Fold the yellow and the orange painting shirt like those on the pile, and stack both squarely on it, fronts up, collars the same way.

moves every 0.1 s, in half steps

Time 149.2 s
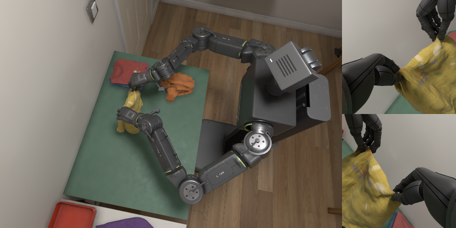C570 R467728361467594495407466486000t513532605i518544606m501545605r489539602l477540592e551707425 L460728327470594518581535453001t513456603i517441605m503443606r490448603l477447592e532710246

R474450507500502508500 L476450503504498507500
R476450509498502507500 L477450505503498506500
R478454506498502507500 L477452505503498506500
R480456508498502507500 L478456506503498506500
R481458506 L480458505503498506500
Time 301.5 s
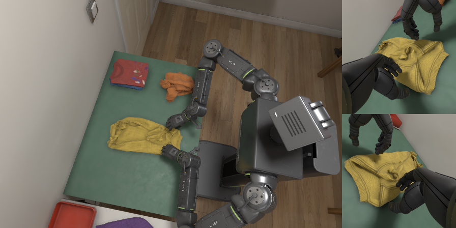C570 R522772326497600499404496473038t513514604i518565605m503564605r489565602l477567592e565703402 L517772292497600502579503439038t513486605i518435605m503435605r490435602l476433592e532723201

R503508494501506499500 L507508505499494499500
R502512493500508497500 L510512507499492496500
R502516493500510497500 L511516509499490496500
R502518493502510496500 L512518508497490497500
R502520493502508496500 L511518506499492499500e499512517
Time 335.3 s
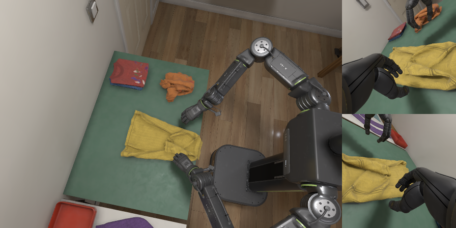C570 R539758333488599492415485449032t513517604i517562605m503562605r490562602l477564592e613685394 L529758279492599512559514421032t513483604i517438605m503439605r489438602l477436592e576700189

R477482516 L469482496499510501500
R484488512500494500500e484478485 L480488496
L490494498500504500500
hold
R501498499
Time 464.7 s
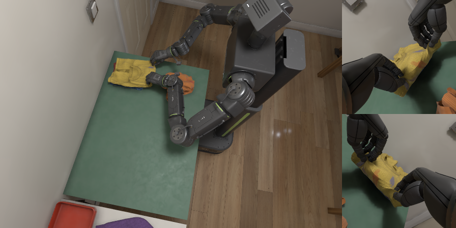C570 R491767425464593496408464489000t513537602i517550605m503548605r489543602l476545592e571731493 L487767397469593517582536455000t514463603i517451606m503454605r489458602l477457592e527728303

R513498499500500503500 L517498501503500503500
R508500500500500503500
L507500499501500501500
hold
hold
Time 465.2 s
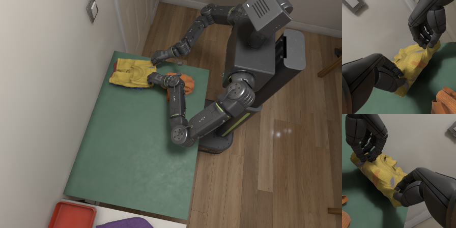C570 R492768425463593496408462489000t513537602i517550605m503548605r489543602l476545592e572732493 L488767397467593518581537455000t514463603i517451606m503454605r489458602l477457592e529729303

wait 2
R500496500 L497496500
R496494501 L496494501
R490490501500500503500 L491490502501500501500
R486486502498500504500 L489486502501500504500e490490501
R483484502 L483484502
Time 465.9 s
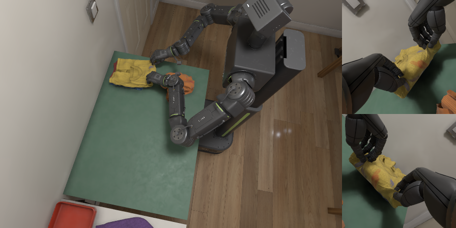C570 R490766425461592495409461489000t513537602i517550605m503548605r489543602l476545592e571732493 L487766398466592519581539455000t514463603i517451606m503454605r489458602l477457592e528729303

R480482505498500504500 L479484503501500504500
R478484506 L477484505503500503500
R477486505500500503500 L477486505
R477490505e482490498 L476490503
R476494503e480490496 L473492503
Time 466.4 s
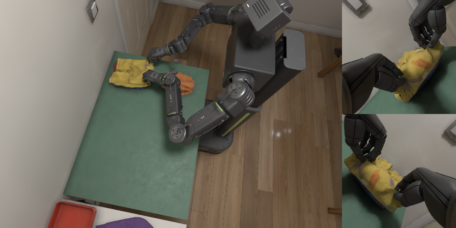C570 R485763426460591495409460489000t513537602i517550605m503548605r489543602l476545592e569730493 L481763399465592520580540456000t514463603i517451606m503454605r489458602l477457592e526727304

R471494504501500499500 L469494504499500499500
R469496504 L466496504
R469494504500500497500 L466496504497500497500
R472496502500500497500 L467496506
R477496502500500497500 L474496505500500497500
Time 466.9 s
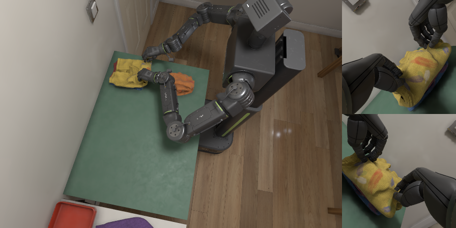C570 R479763427462592495408461489000t513537602i517550605m503548605r489543602l476545592e565728492 L474763400467592518581538455000t514463603i517451606m503453605r489458602l477457592e523725306

R483498502 L483496502500500497500
L490498501
hold
hold
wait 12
L503498500
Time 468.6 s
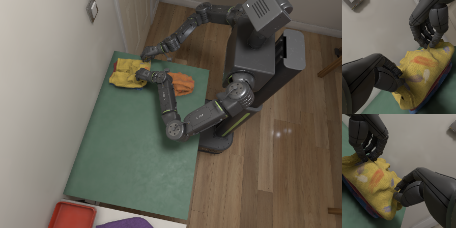C570 R477763427462592495408462489000t513537602i517550605m503548605r489543602l476545592e563728491 L472763400468593519581537455000t514463603i517451606m503453605r489458602l477457592e522724307

R507498499 L507498499
R514500498 L514498498
R523500495 L524500494
R530502494 L533502494e506502492
R533502494 L536502494
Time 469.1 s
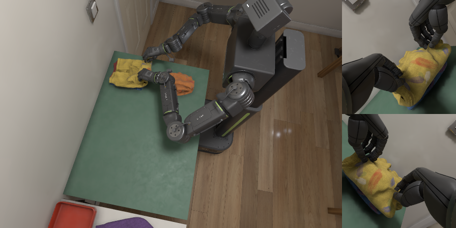C570 R481763427462592495408462489000t513537602i517550605m503548605r489543602l476545592e565729491 L476763399468593519581537455000t514463603i517451606m503453605r489458602l477457592e523725306

R531502496 L536502494
R529504496501500499500 L531504496
R527508497500500497500 L529506496499500499500
R524510497500500497500 L527510494
R521510497500500497500 L527510497497500497500
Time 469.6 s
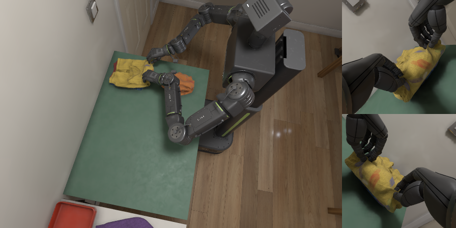C570 R486765426463593495408463489000t513537602i517550605m503548605r489543602l476545592e568730493 L482764398468593518581537455000t514463603i517451606m503454605r489458602l477457592e525726304

R520512495502500496500 L526512495
R519510497 L521512497497500497500
R514510498500500497500 L519510497
R511506498500500497500 L513506499
L510504499499500499500
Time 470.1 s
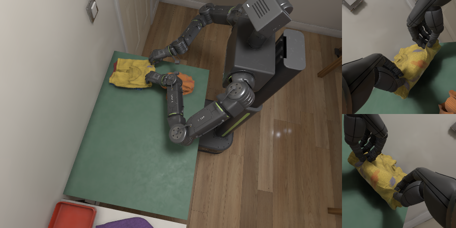C570 R489767425465594496407465488000t513537602i517550605m503548605r489543602l476545592e569731493 L486767398469594517582535454000t514463603i517451606m503454605r489458602l477457592e526728304

hold
hold
L501498499
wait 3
R500500500500500497500m501495498 L500500500500500497500t501484493
Rt501507497i500493497m501499499r500504500l500503500 L499500501499500496500t500492496i500509496m500500499r500496501l499495500
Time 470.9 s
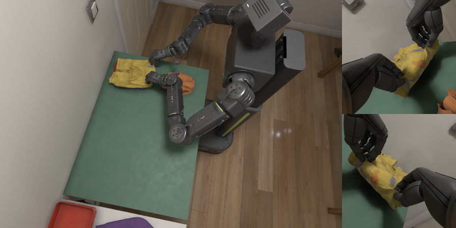C570 R489767425466594496407466488000t513537602i517550605m503548605r489543602l476545592e569731493 L486767398470594516582534454000t514463603i517451606m503454605r489458602l477457592e526728304

R497502500500500494500t500493501i501502499m501506500r500510500l500508500 L499502501499500496500t499506500i501498498m500493500r500489501l499488501
R497502500500500494500t499483502i501509500m500511500r500513500l500514500 L497502500497500494500t499517502i501491500m500488501r500487500l500486500
R497502500500500494500t499481502i501511500m500511500r500509500 L497500500t499519502i500489500m500488501r501486500l501486499
R500500500500500494500t499487502i500508501r500508500l500508500e489490500 L497500500496500496500r501492500l501492499
R500502500500500494500m500502500r500505500l501504500 L499500501496500496500t499506501i500497500m500497500r500495500l501495499
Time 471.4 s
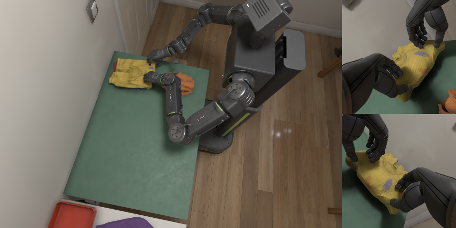C570 R489768425470595496405470488026t512520604i518559605m503560605r489557602l476559592e568730492 L485767398474595515583530454027t513480604i517441605m503441606r490442602l477440592e525727305

R499500501502500496500 L499502501497500494500t500501500r500498500l500498500
R500500500502500496500 Lt500499500
R500500500
hold
hold
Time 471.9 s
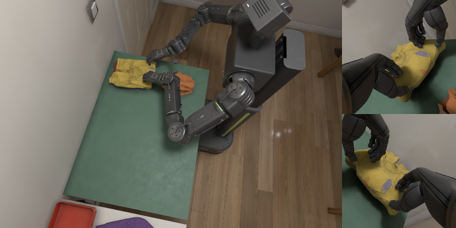C570 R488768426473596497405472488028t512518605i518560606m504559605r489560602l477561592e566729492 L485768398476596514584527453028t513481604i518441605m503440605r490440602l477438592e525726305

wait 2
R497488500t500498500i500503500m500503501r500503500l500503500 L497490500499500499500t500503500i500497500m500497500r500497500l500497500
R493478498500502497500 L493478498497500497500
R486464499500502492500m500503500 L486462499496498493500e477472505
R477454499502502487500 L480454499495498491500e471464507
R472456502501502486500 L475456499493498490500
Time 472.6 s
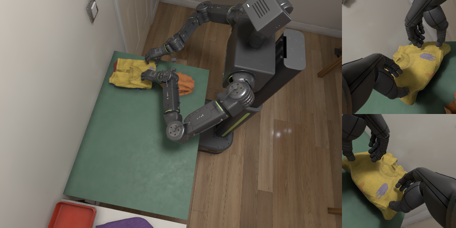C570 R486763426476597497404476489033t512517605i518563606m503563605r489563602l477564592e563727492 L483763398479597512585524453033t513484604i518438605m503437606r490437602l477435592e522723306

R466462501502502485500 L470462497493498487500
R459476500502502485500 L462476497492498486500
R449488501502504485500 L453490497492496486500
R436500501502504485500 L442500499492496486500
R425506504501504483500 L434504499492496486500
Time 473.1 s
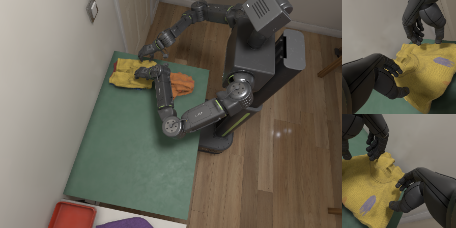C570 R476759426488599499401488491033t512517605i518563606m503563605r489563602l477564592e554722487 L474759397489599506588512454034t513484604i518438605m503437606r490437602l477435592e517717310

R421508505501504483500e444476454 L429506497492496486500
R423506505502502485500 L432506497492496486500
R438504503502502487500 L443506498495496488500
R456502502 L460504498496498493500
R476500500500502497500 L479502500499500496500
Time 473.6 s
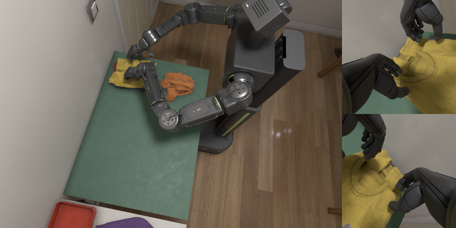C570 R462761427499600500400499493033t512517605i518563606m503563605r489563602l477564592e543718478 L461761397499600501590501456034t513484604i518438605m503437606r490437602l477435592e513714316

L492498500499500499500
hold
L501498499
hold
hold
R503506500 L503506500
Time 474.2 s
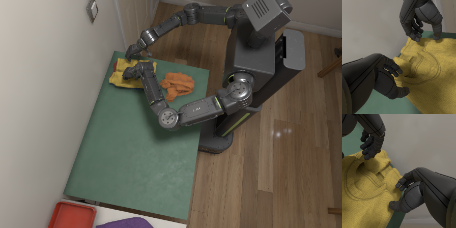C570 R460761427499600500400499493033t512517605i518563606m503563605r489563602l477564592e543718477 L460761397500600500590500456034t513484604i518438605m503437606r490437602l477435592e513714317

R503514500 L504512499
R501524499 L504522499
R501532499 L504528496
R503538497 L504534496
R503538497 L504536496e504510502
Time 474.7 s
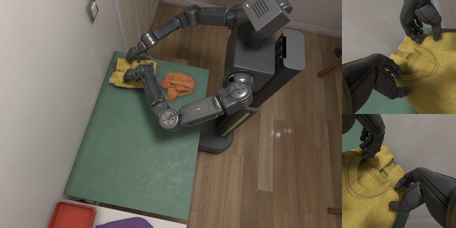C570 R460767427500600500400499493033t512517605i518563606m503563605r489563602l477564592e543720476 L460766396500600500590500456034t513484604i518438605m503437606r490437602l477435592e514716317

R503532497 L504530496
R503524497 L506522497
R503512497500500500500 L504512499
hold
Rt501499500 L503502500
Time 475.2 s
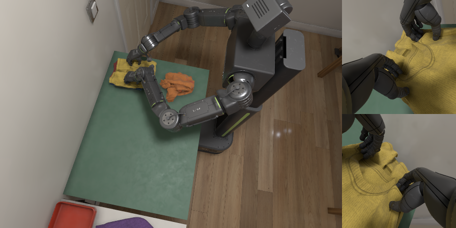C570 R460771426500600500400500493033t512517605i518563606m503563605r489563602l477564592e544722475 L461770396500600500590500456034t513484604i518438605m503437606r490437602l477435592e514717317

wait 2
Lt500501500
Rt502498500 Lm500501499
R500500500t501504500i500495500m500496500r500495500l500497500 Lt500495500i500505500m500505500r500505500l500504500
Rt501505500i500494500m500495500 L500500500m500505500l500505500
R499500499i500494500m500495500r500495500l500496500 L499500501i500506500m500505500r500505500l500505500
R497500500t501505500i500494500m500495500r500495500l500496500 L497500503t500496500i500506500m500505500r500506500l500505500
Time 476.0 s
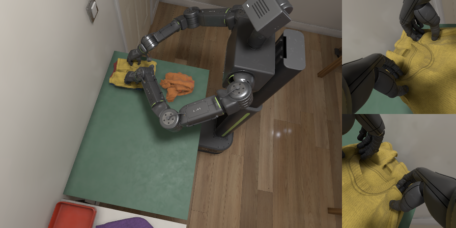C570 R460771426500600500400500493025t512519605i518557606m503558605r489558602l477561592e544722474 L460770396500600500590500456024t513480604i518443606m503442605r490443602l477440592e514717318

R496500498t500505500i500494500m500495500r500495500l500496500 L496498501t500496500i500506500m500505500r500506500l500505500
R497500500t500506500i500494500m500495500r500495500l500495500 L496498501t500496500i500506500m500505500r500506500l500505500
R497500500t500506500i500494500m500495500r500495500l500495500 L497498503t500495500i500506500m500505500r500506500l500505500
R497500500t501507500i500494500m500495500r500495500l500494500 L497500503t500495500i500506500m500505500r500506500l500505500
R496500501t501507499i500493499m500495500r500495500l500494500 L497500503t500495500i500506500m500506500r500506500l500505500
